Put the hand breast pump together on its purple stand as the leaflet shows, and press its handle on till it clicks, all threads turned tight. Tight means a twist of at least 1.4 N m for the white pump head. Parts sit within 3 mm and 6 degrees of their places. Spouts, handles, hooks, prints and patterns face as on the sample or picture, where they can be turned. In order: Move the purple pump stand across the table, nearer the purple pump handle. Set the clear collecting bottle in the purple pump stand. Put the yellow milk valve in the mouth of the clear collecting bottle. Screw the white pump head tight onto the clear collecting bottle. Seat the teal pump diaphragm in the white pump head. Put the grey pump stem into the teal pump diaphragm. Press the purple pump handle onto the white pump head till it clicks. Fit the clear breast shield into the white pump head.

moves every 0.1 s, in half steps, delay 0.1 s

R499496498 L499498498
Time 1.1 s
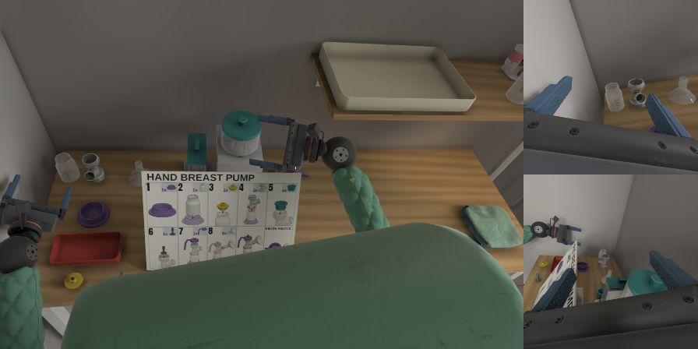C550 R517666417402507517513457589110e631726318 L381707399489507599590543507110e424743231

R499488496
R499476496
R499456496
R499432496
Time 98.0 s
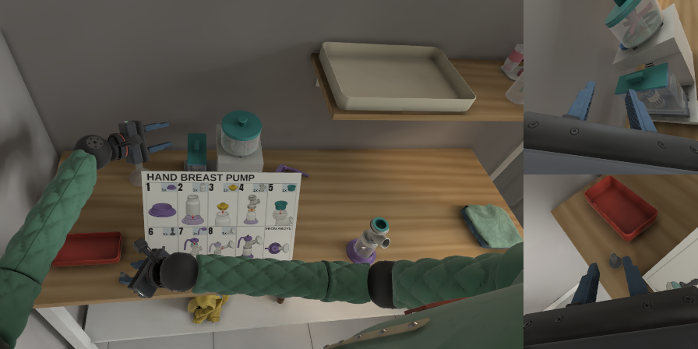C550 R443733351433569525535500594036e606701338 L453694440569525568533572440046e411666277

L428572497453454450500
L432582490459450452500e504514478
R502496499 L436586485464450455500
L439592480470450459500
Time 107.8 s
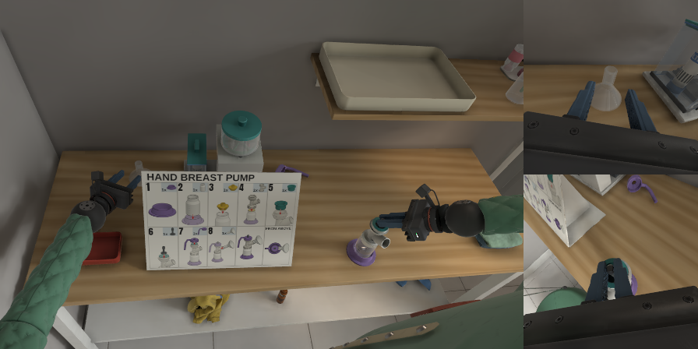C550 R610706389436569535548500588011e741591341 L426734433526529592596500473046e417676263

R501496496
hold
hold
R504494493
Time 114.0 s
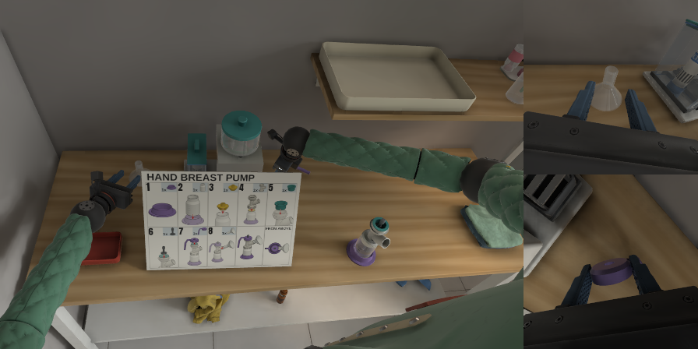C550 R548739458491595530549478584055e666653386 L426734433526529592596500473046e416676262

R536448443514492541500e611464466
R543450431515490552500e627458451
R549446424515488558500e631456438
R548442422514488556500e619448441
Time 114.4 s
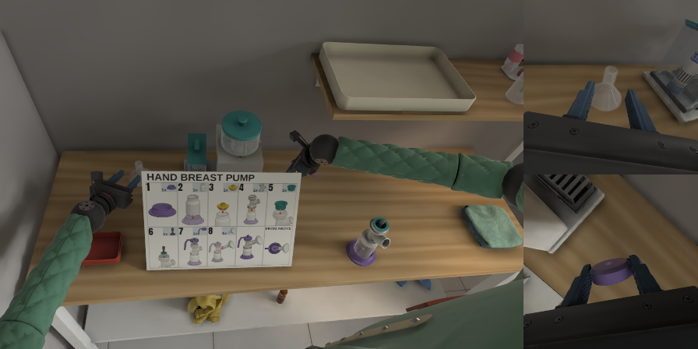C550 R556728446461584537550485585055e693645375 L426734433526529592596500473046e416676262

R548430422512490555500e609442442
R547426424509490552500e596450437
R551422425508488548500e590456429
R552426431507490543500e575456435
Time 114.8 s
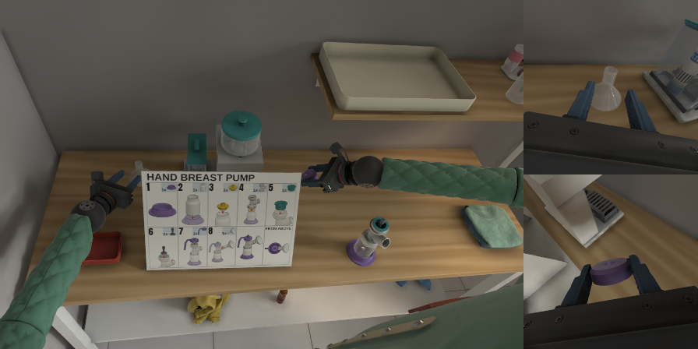C550 R566714430430560539547497588055e715634360 L426734433526529592596500473046e416676262

R546440444505492535500
R539456455504492524500
R532466465506494518500
R532468467505494518500
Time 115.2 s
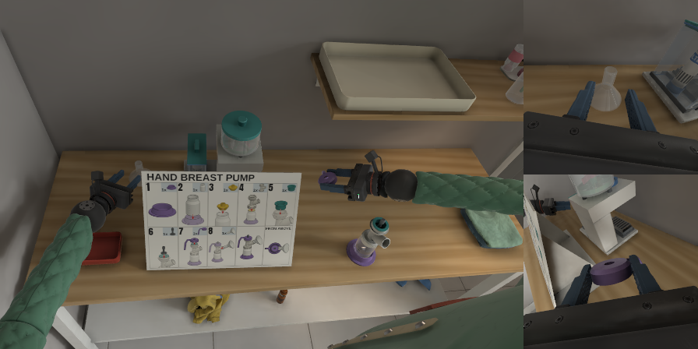C550 R575703419417542536541503591055e726628348 L426734433526529592596500473046e416676262

R535468464506494516500
R538470465506494516500
R541472463506492516500e525494453
R541476463506492516500
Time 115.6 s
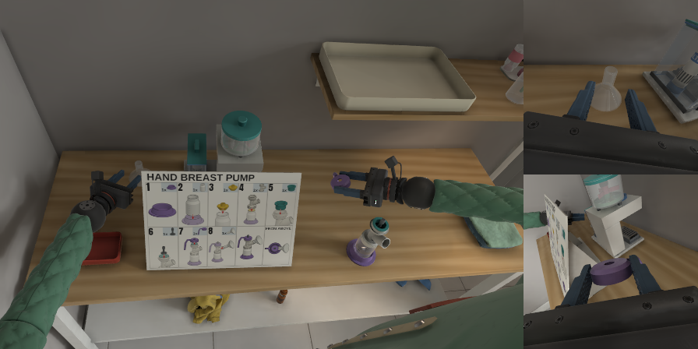C550 R583697412411531534537504593055e733626337 L426734433526529592596500473046e416676262

R543480462506492516500
R546482461508492517500
R548484459507490519500
R559492450510488525500e517494459
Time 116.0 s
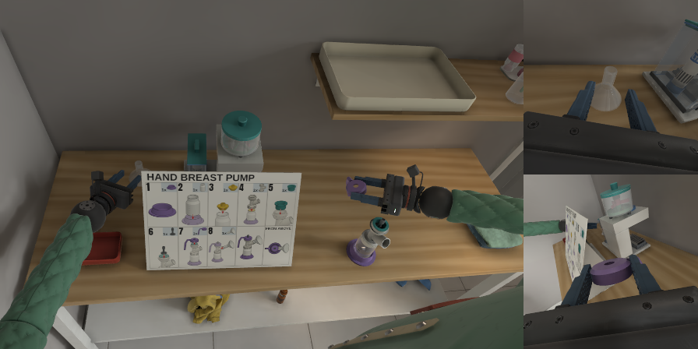C550 R592693405406519529531504595055e738623327 L426734433526529592596500473046e417676262

R570500440512486534500e514502456
R570510438512486539500e508518455
R566514441510488538500
R550516451510490532500
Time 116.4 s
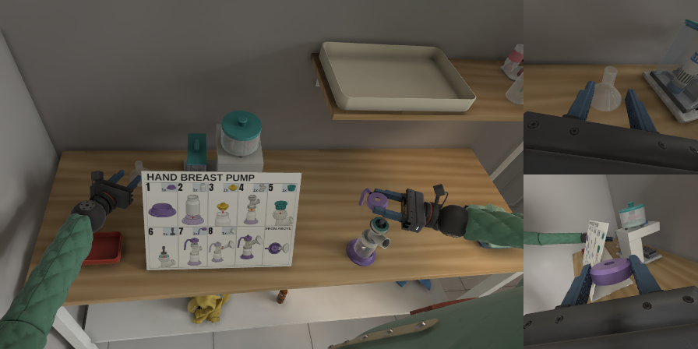C550 R608695392402490520520502598055e741625317 L426734433526529592596500473046e416676262

R535512464506492522500
R518506480505494514500
R507502489
hold
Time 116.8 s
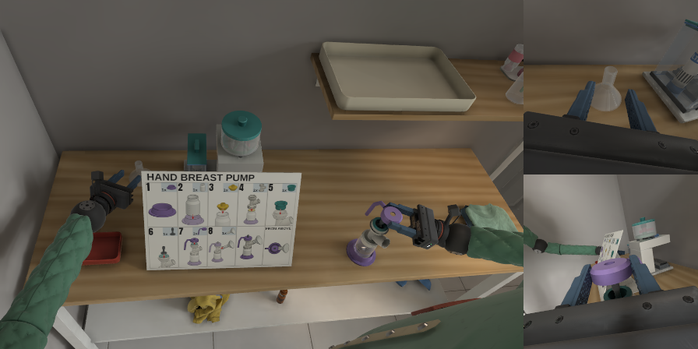C550 R613697387403479515515501599055e740629313 L426734433526529592596500473046e417676263

hold
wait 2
R497496497
R495496497
hold
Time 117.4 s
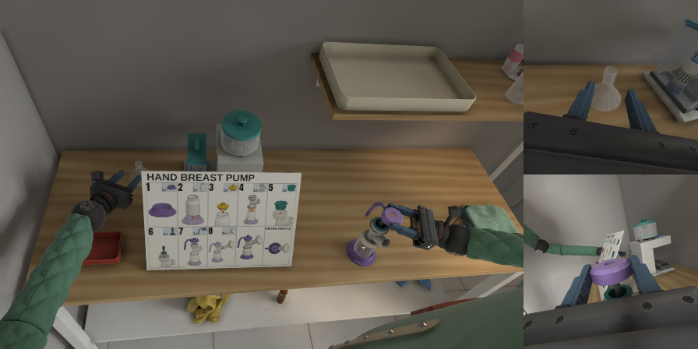C550 R613697387403479515515501599055e740630313 L426734433526529592596500473046e417676263

hold
hold
R492500498
R487504501
R485510502499502502500
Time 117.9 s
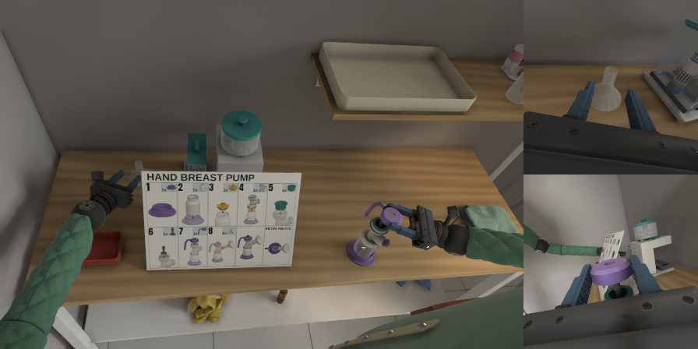C550 R612697387403479515515501599055e739631313 L426734433526529592596500473046e417676263

R485516502
R490524499
R497528497e484528504
R499532496
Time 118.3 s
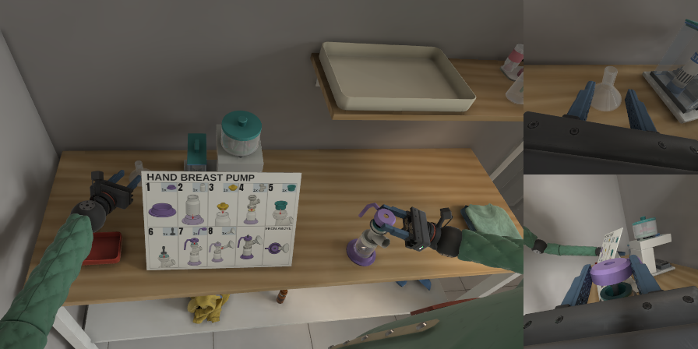C550 R610702388404478516516501599055e736637312 L426734433526529592596500473046e417676263

R499534498
R499530498
R499524498
R499522498
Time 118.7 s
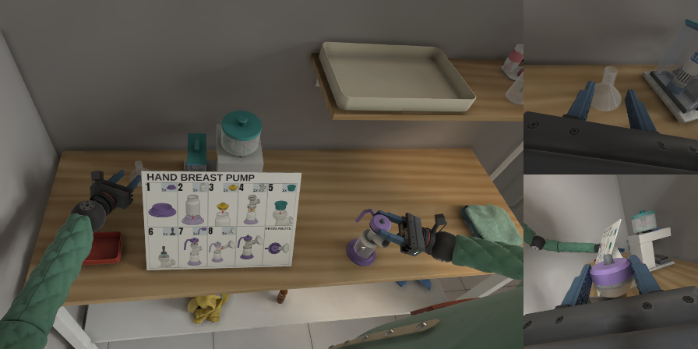C550 R610708388404477516516501599055e734642311 L426734433526529592596500473046e417676263

R499526496
R501530496
R501532498
hold
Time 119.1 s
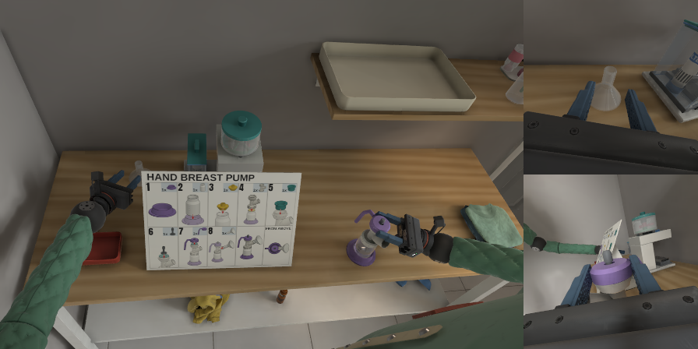C550 R610709388405474515516500599055e732645310 L426734432526529592596500473046e417676263

hold
hold
R501530496
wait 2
R499514496
R499500498498502491518e510480509
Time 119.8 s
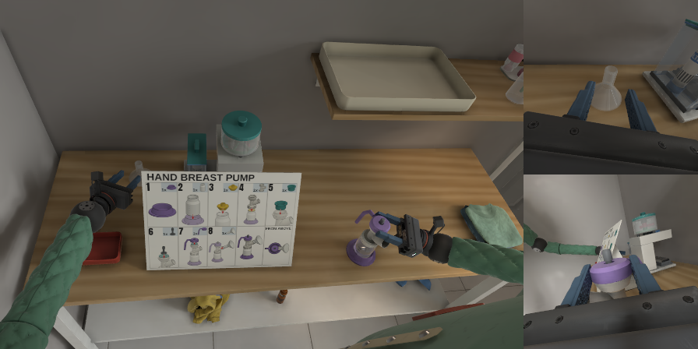C550 R609709388405474515516501599055e732645310 L426734433526529592596500473046e417677264

R499496498
hold
hold
R502494492 L500494494
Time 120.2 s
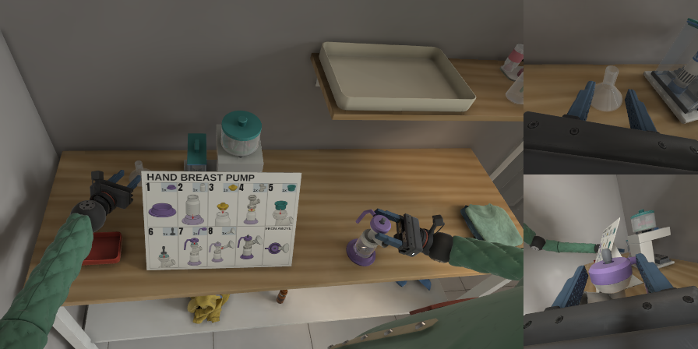C550 R609709389404477516516501599073e734642311 L426734433526529592596500473046e416676263

R512496493 L503502505
R525498492 L505510520
R543500493 L510518540
R555500490 L511524551
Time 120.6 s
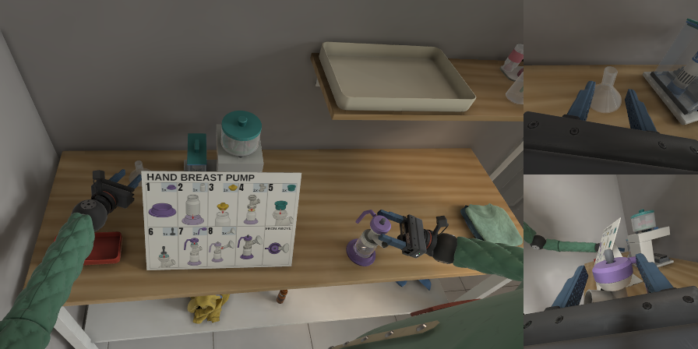C550 R613709387404478516517501599073e736639311 L427735436526529592596500473046e420678267

R550500491 L513524551
R536500491 L509518542
R519498493 L505510526
L503504513
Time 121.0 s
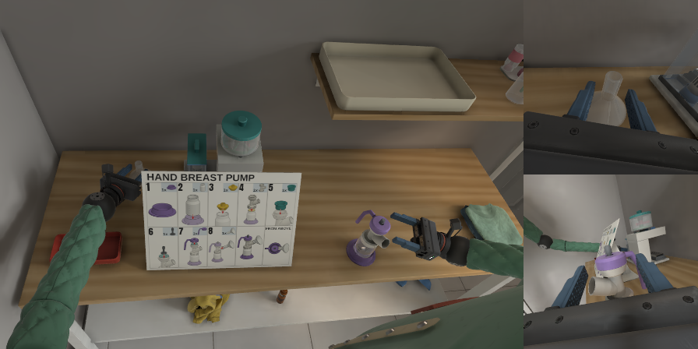C550 R623710386404478516516501599073e738634310 L429740446526529592596500473046e427681277

hold
hold
L499498498500500500460
L500498500500500500460e496492514
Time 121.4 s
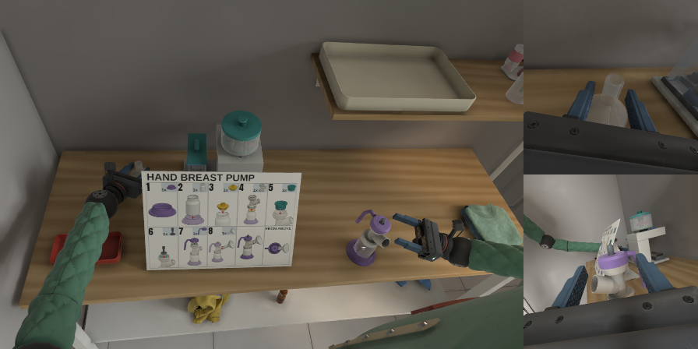C550 R623709386404478516516501599073e738634310 L430741447526529592596500473046e428681278

L501496498500500500460e496494514
L499496498500500500477e501498511
Le506500510
hold
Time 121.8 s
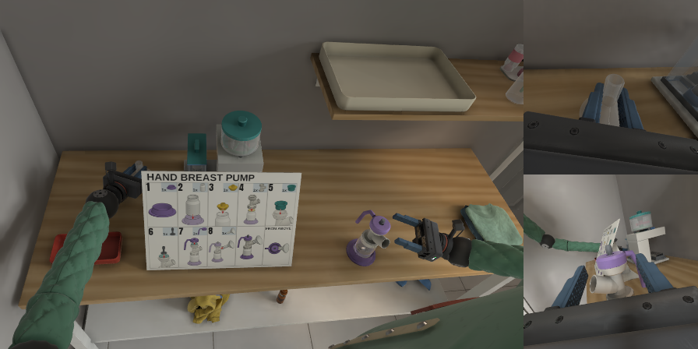C550 R623709386404478516516501599073e738635310 L430741447526529592596500473022e427680279

hold
hold
L499498498
L495498497
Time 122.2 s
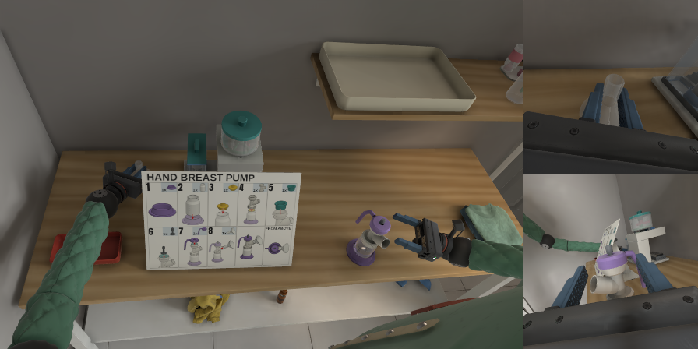C550 R623709386404478516516501599073e738635310 L430741447526529592596500473022e427680279

hold
hold
hold
R496488501498492499503 L499490498
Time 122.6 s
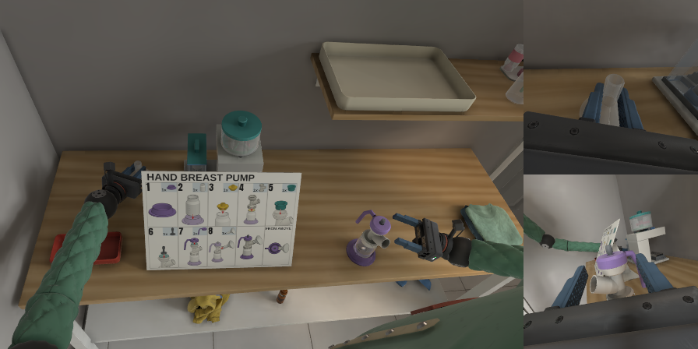C550 R623709386404478516516501599073e738635310 L429741447526529592596500473022e427680279

R490478506496484499500 L501478498499500502500
R487466511491472495500 L502464499502504507500
R485458510486462490500 L508452500505512514500
R483450510479452484500 L515444504509524527500
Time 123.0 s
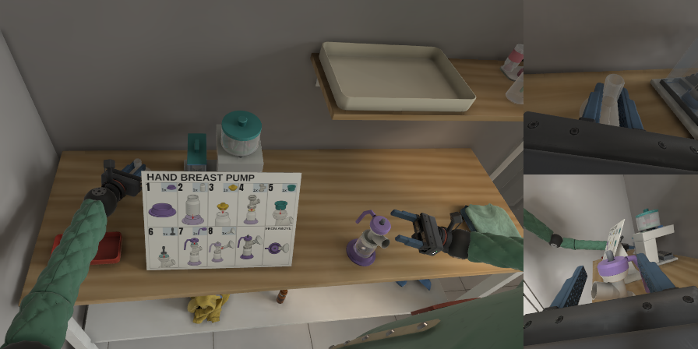C550 R621705388402480503502506600076e738628320 L430736447527529592596503471022e422677278

R481448507473448476500 L523440506512536539500
R485452500470450467500 L533442507518546550500
R489460493467454460500 L535442507521552560500
R492466485465458453500 L542444507524556564500
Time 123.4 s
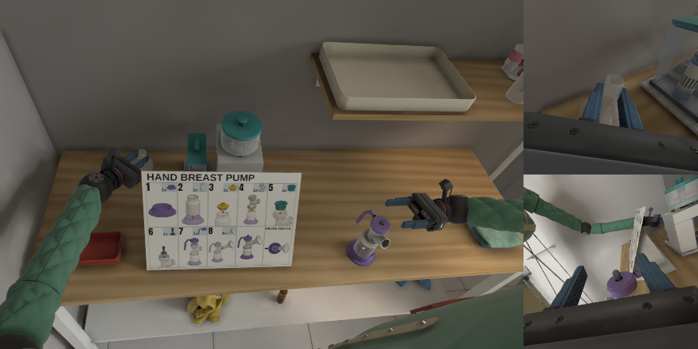C550 R618696389404496471471528591076e738616336 L435725449542531586579535449022e418671281

R493472481464462449500 L540444506526554565500
R496476478467468444500 L542446507528552564500e490466545
R497480479469474440500 L544444506534552567500e490466545
R499484481472482436500 L546438506538550566500e493470540
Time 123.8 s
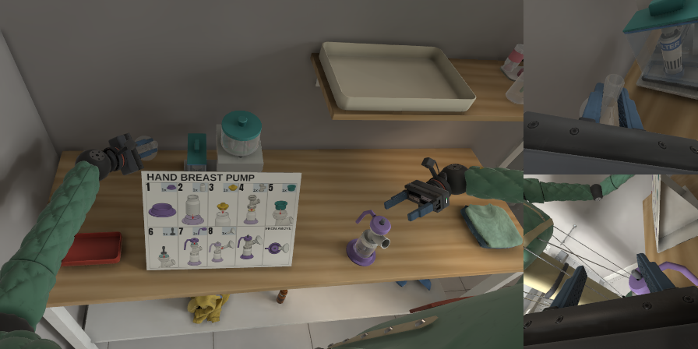C550 R616690386419520445467562571076e737608343 L444714451556539573529574439022e414664287

R497490481476488434500 L550436505543548565500e497476534
R496492482484496429500 L555430504547548564500e496478530
R495498486488502428500 L560428502549546563500e498480524
R496502493494510428500 L567426497550540559500e497484518
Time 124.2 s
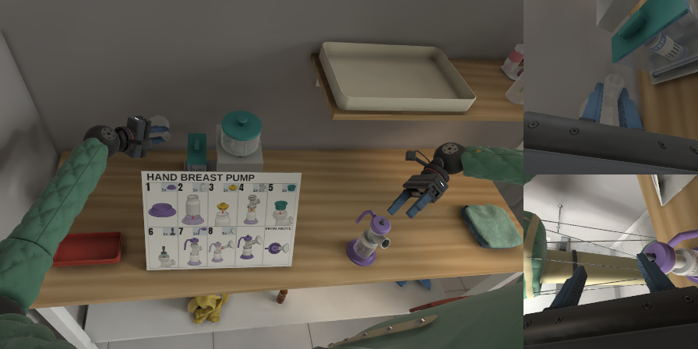C550 R616689383438546436499581559076e736604347 L455701453560545566471589466022e411659291

R493506496500518430500 L572422494550534553500
R494510498506526431500 L576422487544530545500
R494512500509530434500 L580424480536522535500
R493514504514534440500 L583430475527514524500
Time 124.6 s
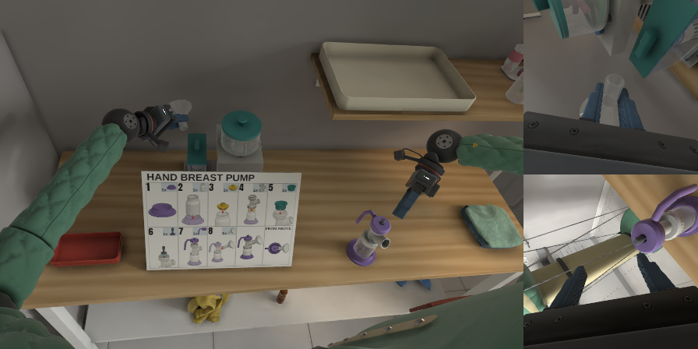C550 R615692383462574445551567555076e735603349 L473684451559545567434575509022e408656291

R492514506520540441500 L587432470519508515500
R494512507525544447500 L585442463508500508500
R494510509528548451500 L589448455501494502500
R492506508530554458500 L591458448496492499500
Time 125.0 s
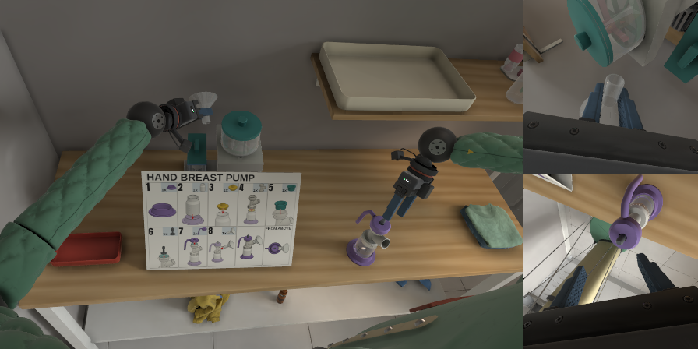C550 R614694385479591464582536544076e733605351 L489673445557544570428568516022e407654291

R491504510533556463500 L590466441494490500500
R494500509531550471500 L585476438495490503500
R496498507529544477500 L587486432499492504500
R497498503521534483500 L583494429504494509500
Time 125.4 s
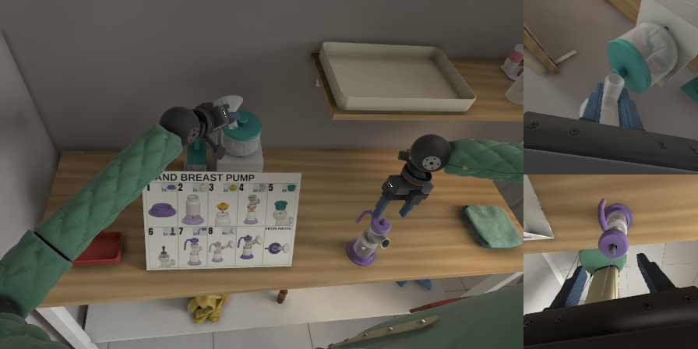C550 R612696387494599490599508514076e731609352 L507667434551547572427567509022e413662288

R498498501515522490500 L580502426507496514500
R498498499507512496500 L580510424508496517500e544552483
R499498498502504499500 L577518423510498517500e543550478
L573524420513500520500e547552473
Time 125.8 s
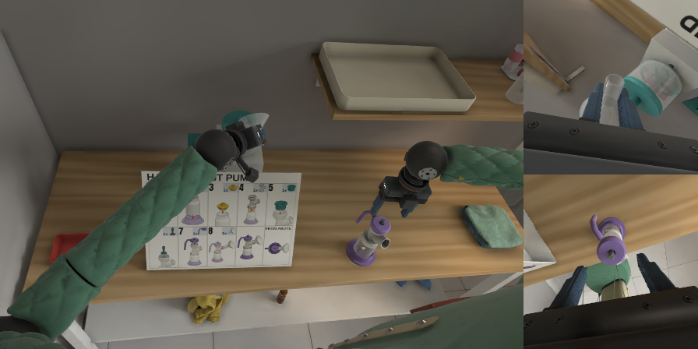C550 R612696388499600500600501500076e730612353 L524668419544548576420559509022e421674283

R499496498 L569528419515500523500e548552469
L565532420517500523500e547550465
L565534420518502526500
L563538420518504526500
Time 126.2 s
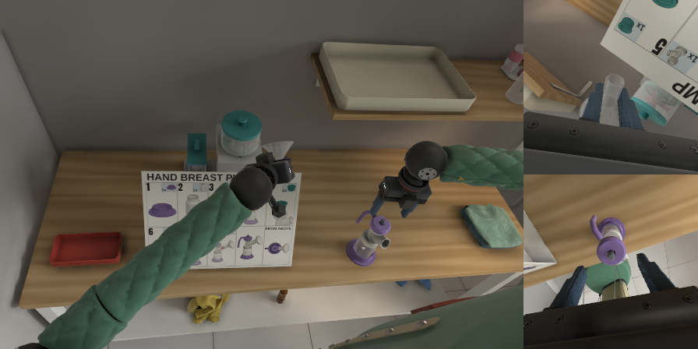C550 R612696388500600500600500500076e730612353 L540676400536546582410542516022e431684274

L563542420519504528500
L563544422523504529500e545540450
L562542423523506529500
L564544424525506530500
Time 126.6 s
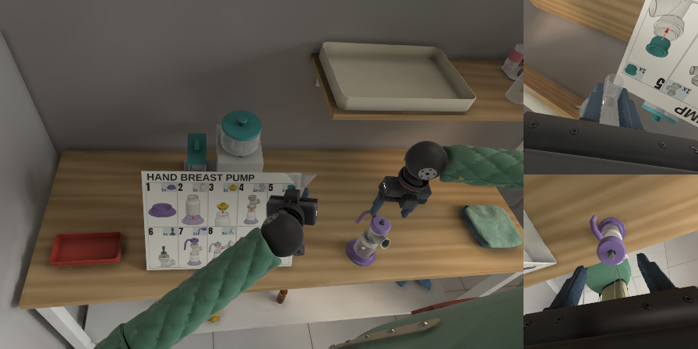C550 R612695388500600500600500500076e730612353 L552684386530540586405522523022e440693262

L565544428525508530500e547534448
L568544431527508530500e543528456
L571544436529510531500e543526462
L578542442533512532500e548526467
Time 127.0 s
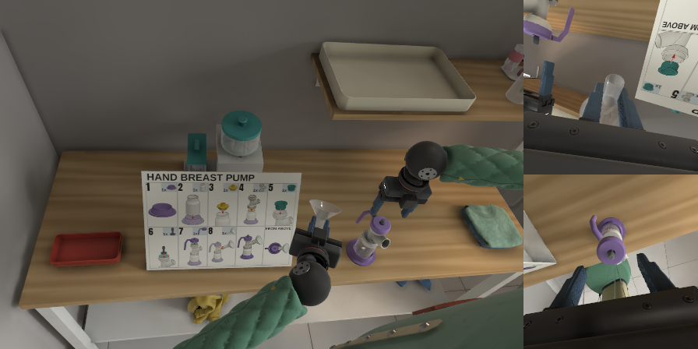C550 R612696388500600500600500500076e730612353 L569695370528528592405492531022e450700251

L582540448537514533500e547522478
L592538452539516533500e550520491
L595536461539518533500e548518505
L599534471541520532500e548516523
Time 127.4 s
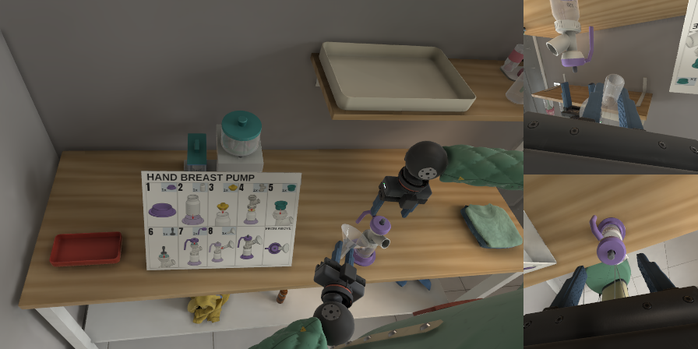C550 R612696388500600500600500500076e730613353 L585702361532513594413465534022e460704247

L605530480544524530500e546512544
L608526492544526528500e544508568
L610524500546526529500e544500591
L611520509547528525500e544492615
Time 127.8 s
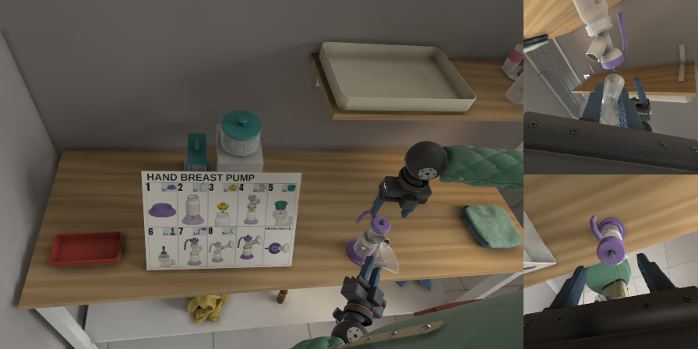C550 R612696388500600500600500500076e729613353 L610710359549490587431434530022e469706259

L609514517546530523500e543482634
L596510522538528519500e540474635
L581506522535524516500
L558504516526518511500
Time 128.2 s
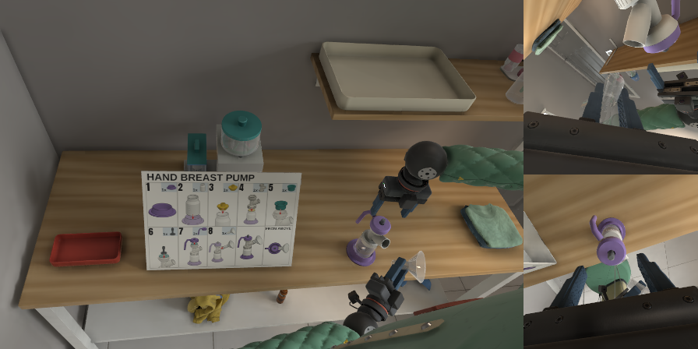C550 R612696388500600500600500500076e729613353 L629713362565475572445419521022e478702285

L537500508516512509500
L516498502507506504500
hold
L499496498
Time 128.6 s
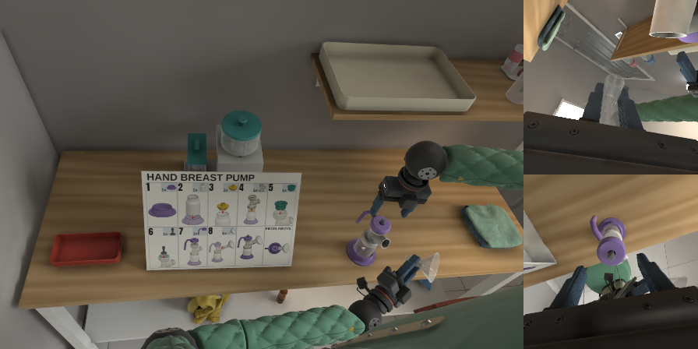C550 R612696388500600500600500500076e729613353 L636714364571471564451414516022e480699292

hold
hold
hold
hold
R499498498
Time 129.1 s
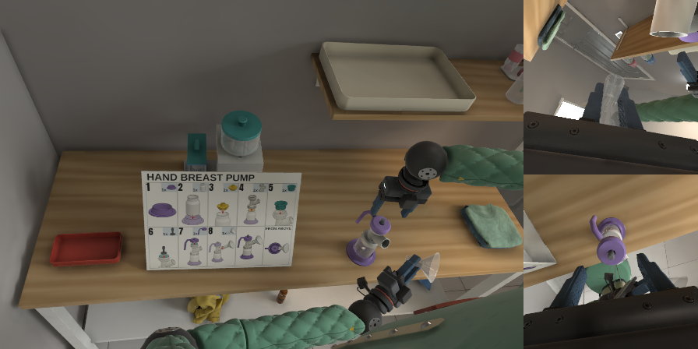C550 R612696388500600500600500500076e729613353 L636714364571471564451415516022e480699292

hold
R499498498
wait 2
R499508496
R499522496
R501540496
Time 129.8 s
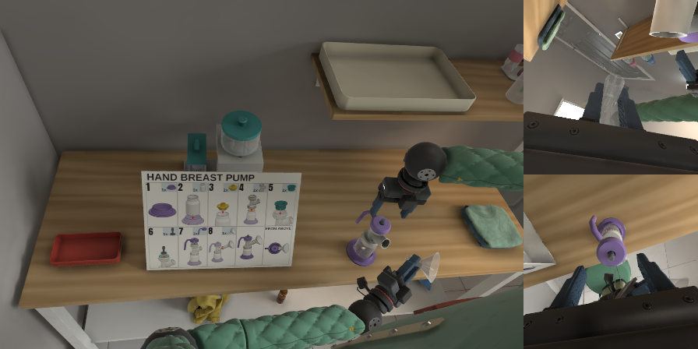C550 R612698388499600500600501500076e729614353 L636714364571471564451415516022e480699292

R501552496
R501552496
R499542496
R499526496
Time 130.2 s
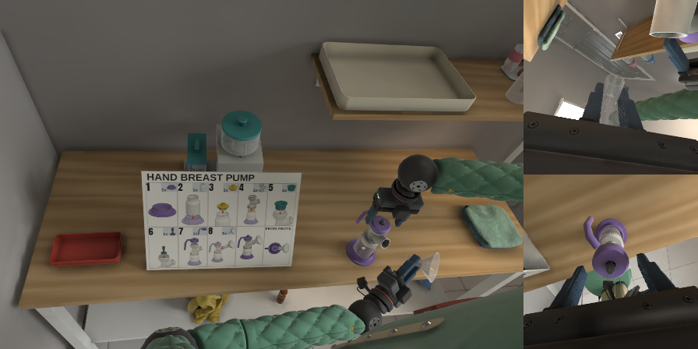C550 R612709388499600500600501500076e728619352 L636714364571471564451415517022e480699292

R499514496
R499504498
hold
hold
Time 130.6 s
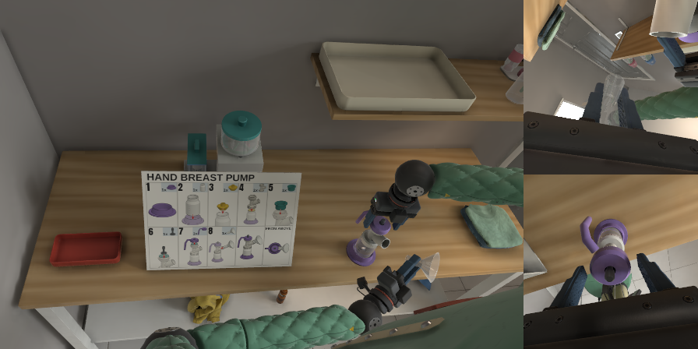C550 R612711387500600500600500500076e727620352 L636714364571471564451415516022e480699292

R499496498501500498460
R499496498501500498460
R499496498500500500460
R499498498500500500460
R499498496500500500490
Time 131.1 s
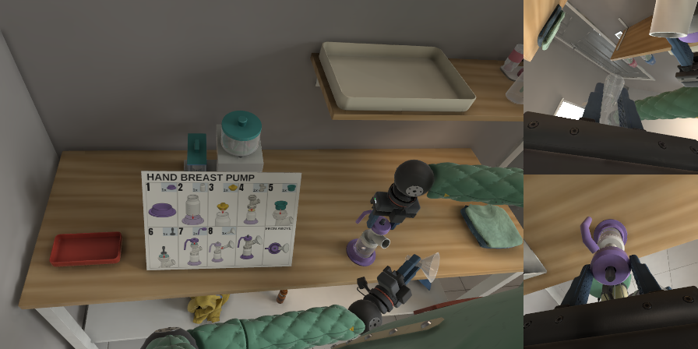C550 R612711387500600500600500500055e727621352 L636714364571471564451415516022e480699292

R499498496500500500490
R501498498500500500490
hold
R499498498
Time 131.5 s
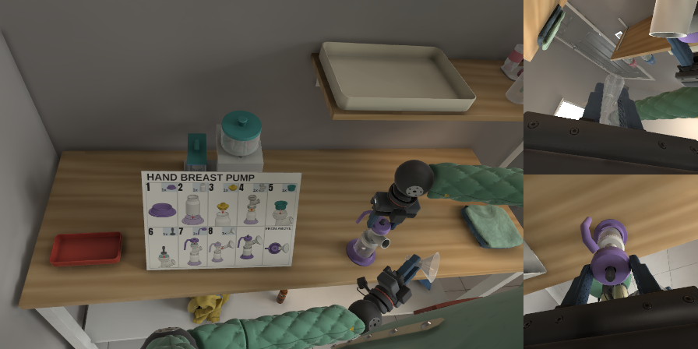C550 R612711387500600500600500500055e727620352 L636714364571471564451415516022e480699292

hold
hold
hold
hold
R499498498500486500500
